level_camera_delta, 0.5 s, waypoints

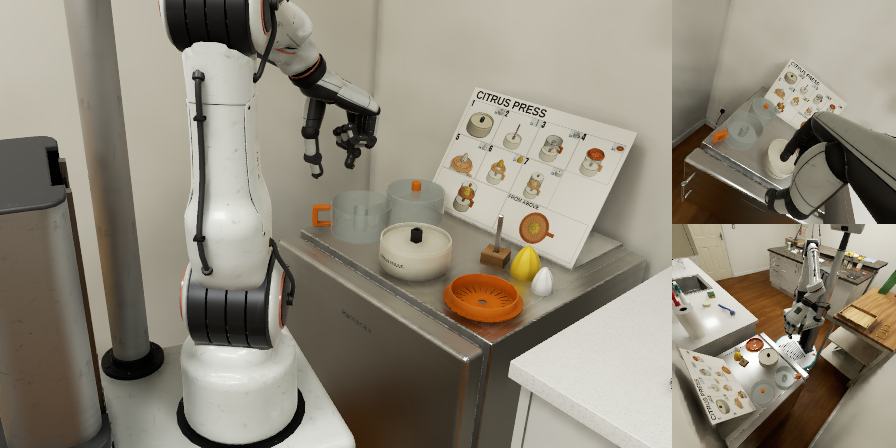R 13 469 1218, 1 100 0, 80 -1 61, 35, tips 22 23 177, 22 97 178, 9 62 105, -14 57 94, -31 56 85. Base. Camera 706, 1 44 90, 100 -2 0

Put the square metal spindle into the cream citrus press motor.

R622529523503487498475t500517499i500491498m500500499r500500498l501500499 B500500500
